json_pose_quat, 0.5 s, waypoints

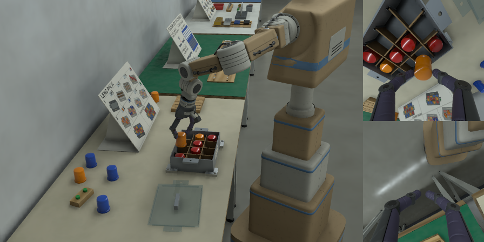R 250 -321 96, 0 1 -100, 21 98 1, 8, tips 0 -13 146, 0 12 146. L 288 533 125, 25 -3 -97, 26 96 4, 37, tips 0 27 146, 0 -27 147. Base. Camera -597 1677 933, 54 -70 -46, -80 -59 -4
{"right": {"position": [0.250, -0.321, 0.096], "rotation": [0.000, -0.107, -0.994, -0.004], "gripper": 0.008, "thumb": [0.000, -0.013, 0.146], "index": [0.000, 0.012, 0.146]}, "left": {"position": [0.288, 0.533, 0.125], "rotation": [0.125, 0.134, 0.983, 0.004], "gripper": 0.037, "thumb": [0.000, 0.027, 0.146], "index": [0.000, -0.027, 0.147]}, "base": [0.000, 0.000, 0.000]}

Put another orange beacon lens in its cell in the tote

{"right": {"position": [0.249, -0.321, 0.096], "index": [0.000, 0.012, 0.147]}, "left": {"position": [0.282, 0.532, 0.081], "rotation": [0.153, 0.134, 0.979, 0.007], "gripper": 0.034, "thumb": [0.000, 0.025, 0.146], "index": [0.000, -0.025, 0.146]}}
